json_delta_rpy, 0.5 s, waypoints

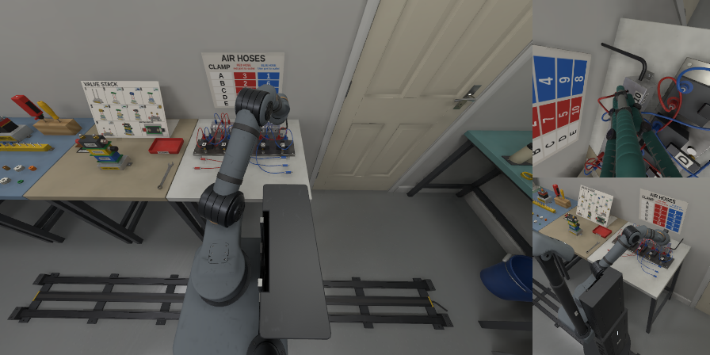R -102 -773 962, 0 -72 -70, -86 35 -37, 15. Base. Head -89 52. Camera -59 94 1548, 1 -62 -79, -100 -1 0

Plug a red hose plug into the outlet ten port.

{"arm": {"position": {"x": 0.1, "y": 0.8, "z": -14.0}, "rotation": {"roll": -0.4, "pitch": 0.8, "yaw": -0.3}, "grip": 0.00}, "base": {"forward": -0.5, "left": 0.0, "turn_left": 0.0}, "head": {"pan": 0.1, "tilt": 0.0}}
